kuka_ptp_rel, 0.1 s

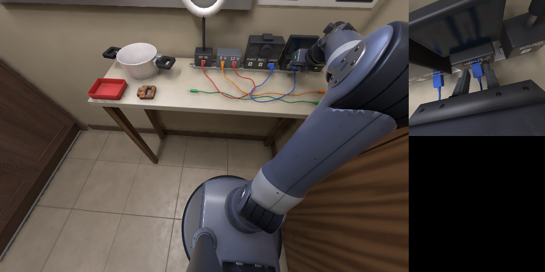R joints 24 24 77 24 43 -38, 614 -184 853, 66 0 -75, 1 -100 0, 32. Torso joints 218. Base. Camera 8 159 1228, 51 4 -86, 8 -100 0

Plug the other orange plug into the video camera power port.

PTP_REL {A1 0.18, A2 -1.15, A3 0.31, A4 -1.01, A5 0.48, A6 1.58}
GRIP(26.9)
